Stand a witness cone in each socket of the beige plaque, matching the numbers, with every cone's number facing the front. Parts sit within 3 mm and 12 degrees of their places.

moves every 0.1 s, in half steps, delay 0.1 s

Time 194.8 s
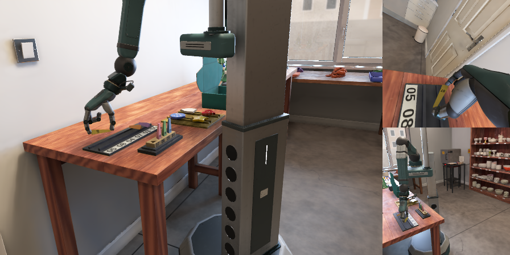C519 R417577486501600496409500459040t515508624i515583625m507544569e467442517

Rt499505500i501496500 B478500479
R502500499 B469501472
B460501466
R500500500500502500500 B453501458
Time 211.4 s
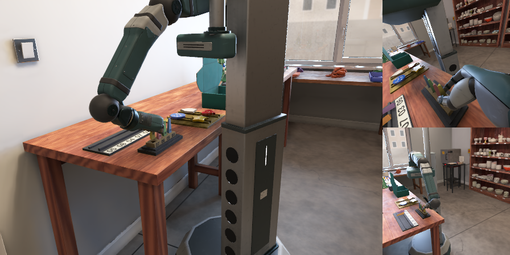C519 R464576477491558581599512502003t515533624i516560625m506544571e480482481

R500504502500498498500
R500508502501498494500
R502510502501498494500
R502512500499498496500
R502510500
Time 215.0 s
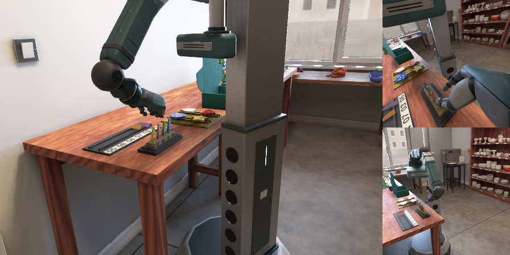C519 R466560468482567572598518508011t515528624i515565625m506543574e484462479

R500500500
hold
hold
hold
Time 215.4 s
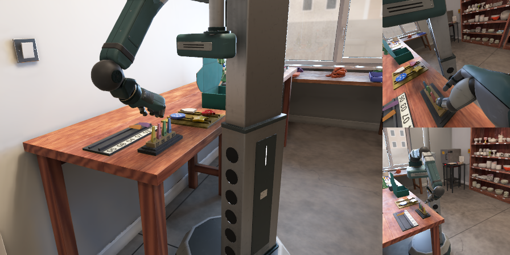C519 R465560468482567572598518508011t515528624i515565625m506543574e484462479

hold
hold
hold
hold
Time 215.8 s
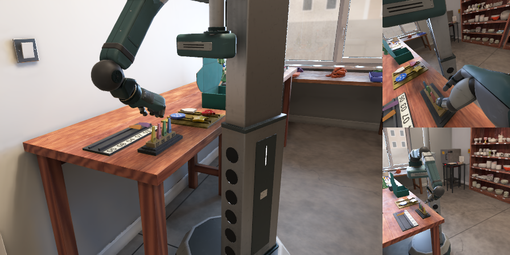C519 R465560468482567572598518508011t515528624i515565625m506543574e484462479

done
